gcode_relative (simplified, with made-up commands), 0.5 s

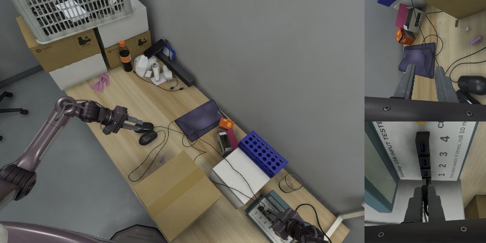R 350 -591 92, 46 37 -80, -74 66 -13, 7. L 578 33 270, 22 -77 -60, -43 48 -77, 28. Base. Camera 139 -210 1080, 52 6 -85, 16 -99 3

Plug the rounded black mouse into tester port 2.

T1 G91 G1 X-0.6 Y0.6 Z-12.7 A-0.1 B-2.7 C0.2 S0.0
